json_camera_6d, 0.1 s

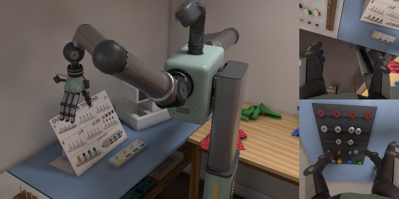R 309 -88 2306, -2 90 43, -48 37 -80, 83, tips 0 -55 145, 23 98 133, 0 46 146, -23 99 132. L -277 40 1345, -2 90 43, 40 -39 83, 126, tips 0 76 145, 23 -74 147, 0 -74 147, -23 -74 147. Base. Camera 1047, 2 -90 -43
{"right": {"position": [0.309, -0.088, 2.306], "rotation": [0.879, 0.223, -0.421, -0.476, 0.373, -0.796], "gripper": 0.083, "thumb": [0.000, -0.055, 0.145], "index": [0.023, 0.098, 0.133], "middle": [0.000, 0.046, 0.146], "ring": [-0.023, 0.099, 0.132]}, "left": {"position": [-0.277, 0.040, 1.345], "rotation": [-0.917, -0.183, 0.353, 0.398, -0.387, 0.832], "gripper": 0.126, "thumb": [0.000, 0.076, 0.145], "index": [0.023, -0.074, 0.147], "middle": [0.000, -0.074, 0.147], "ring": [-0.023, -0.074, 0.147]}, "base": [0.000, 0.000, 0.000]}

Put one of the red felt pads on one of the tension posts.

{"right": {"position": [0.312, -0.077, 2.300], "rotation": [0.895, 0.210, -0.393, -0.445, 0.379, -0.811], "gripper": 0.066, "thumb": [0.000, -0.047, 0.145], "index": [0.023, 0.102, 0.130], "middle": [0.000, 0.035, 0.134], "ring": [-0.023, 0.103, 0.129]}, "left": {"position": [-0.277, 0.040, 1.345], "rotation": [-0.917, -0.184, 0.353, 0.398, -0.388, 0.831], "gripper": 0.126, "thumb": [0.000, 0.076, 0.145], "index": [0.023, -0.074, 0.147], "middle": [0.000, -0.074, 0.147], "ring": [-0.023, -0.074, 0.147]}, "base": [0.000, 0.000, 0.000]}
